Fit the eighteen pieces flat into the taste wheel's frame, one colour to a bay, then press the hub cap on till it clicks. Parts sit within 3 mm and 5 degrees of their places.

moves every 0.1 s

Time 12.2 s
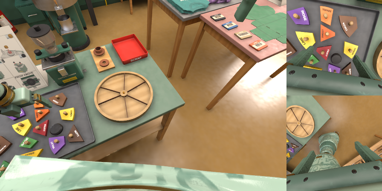C558 R553531305500600500600500493110e613498270 L388623307497599512594499534110e376583231

L488502478491500498500e498495492
L491501482493500498500e498496494
L493500487495500498500e498497495
L495500492496500499500e498498497
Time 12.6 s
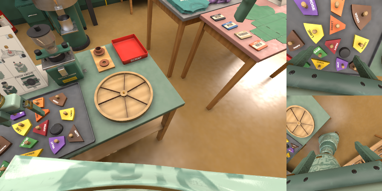C558 R553531305500600500600500493110e613498270 L385623300499600502594500534110e376582228

L498500496
hold
hold
hold
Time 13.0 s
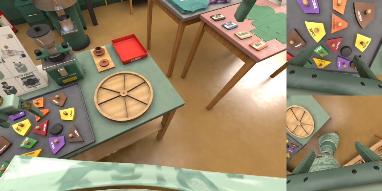C558 R553531305500600500600500493110e613498270 L384623298500600500594500534110e376582228

L499500499500500500460
L499503499501500500460
L500511499501500500460
L500519499500500500460
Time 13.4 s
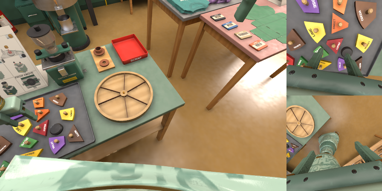C558 R553531305500600500600500493110e613498270 L383627298500600500594500534045e377584227

L499526498500500500469
L499530498
L500530499e522521497
L500526500e520518499
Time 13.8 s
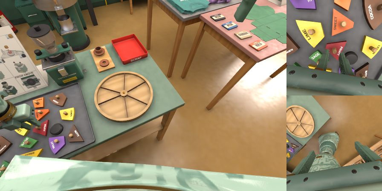C558 R553531305500600500600500493110e613498270 L383639298500600500594500534028e385592226

L500520500e514513499
L501514500e509508499
L500508500e505504500
L500503500500500500472e503502500
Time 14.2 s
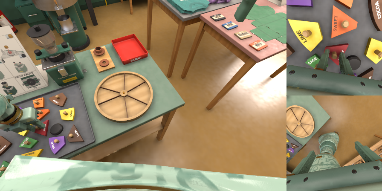C558 R553531305500600500600500493110e613498270 L383644297500600500594500534028e389596226

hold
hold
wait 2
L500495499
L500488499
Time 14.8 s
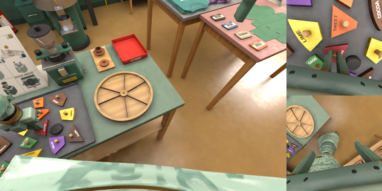C558 R553531305500600500600500493110e613498270 L383644297500600500594500533013e389596226

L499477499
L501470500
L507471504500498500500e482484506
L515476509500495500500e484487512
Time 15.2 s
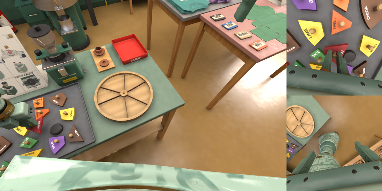C558 R553531305500600500600500493110e613498270 L384633298500600501594500535014e382590227

L530484518499492499500e486489524
L544491526499488499500e490492537
L555496533500485499500e498498548
L561498536500484499500e508505555
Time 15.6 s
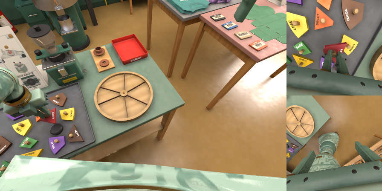C558 R553531305500600500600500493110e613498270 L401629308499600500587501550013e378586241

L564498538500483499500e519510559
L565498539501483499500e529513559
L566498539501483499500e537513557
L566498539501483499500e544510555
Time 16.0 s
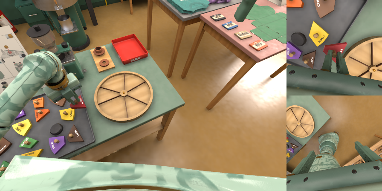C558 R553531305500600500600500493110e613498270 L428629324500600499572501570013e389590266

L565497538501483499500e549507551
L566497538501482499500e555504547
L566498538501482500500e559500543
L564498537501483500500e561496537
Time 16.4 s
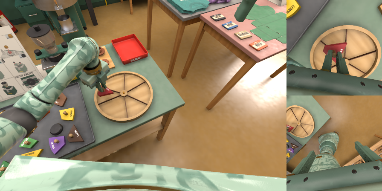C558 R553531305500600500600500493110e613498270 L454629340500600499551501586013e412592286

L558498533501485499500e557493529
L550499528501488499500
L537504521501491499500
L524510514501494500500
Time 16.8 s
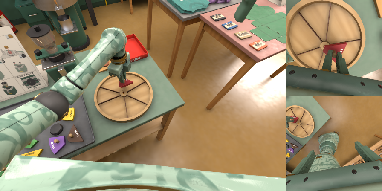C558 R553531305500600500600500493110e613498270 L475630352500600499534501594013e432588296

L513513507501497500500
L506513502
L502509500501500499500
hold
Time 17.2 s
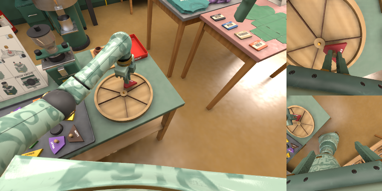C558 R553531305500600500600500493110e613498270 L478635354500600500532500595013e436588296

L500501500
hold
hold
hold
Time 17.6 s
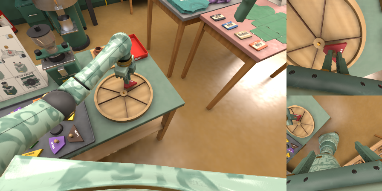C558 R553531305500600500600500493110e613498270 L478635354500600500532500595013e436588296

L500499499503499499500
L500499500509498497500
L499501500510498497500
L499504499
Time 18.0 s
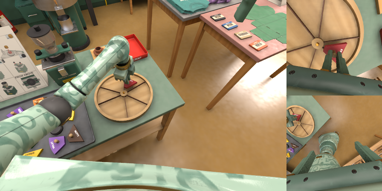C558 R553531305500600500600500493110e613498270 L478635354503599511529489595013e433591293

L500505499502499500500
L500505500
L500505500
L500504500
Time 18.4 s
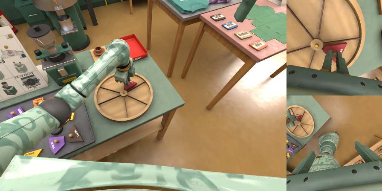C558 R553531305500600500600500493110e613498270 L478638354503599512529488595013e432592292

L500504499
L500504499
L500504499
L499504499
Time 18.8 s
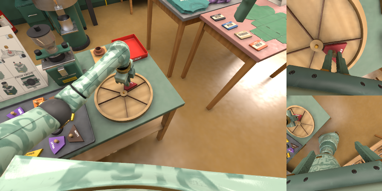C558 R553531305500600500600500493110e613498270 L478640354503599512529488595013e432593292

L499505498
L499504497
L499503498
hold
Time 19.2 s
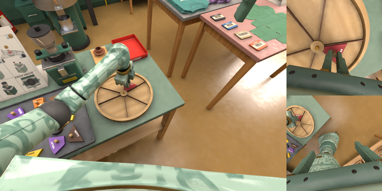C558 R553531305500600500600500493110e613498270 L478641353503599512529488595013e432593291

hold
L500500499500500500512
hold
hold
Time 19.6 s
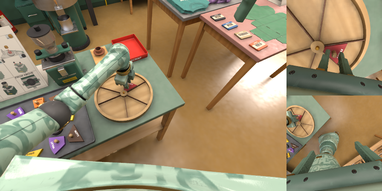C558 R553531305500600500600500493110e613498270 L478641353503599512529488595025e432593291

L499495500
L499489500
L499484499
L499482498
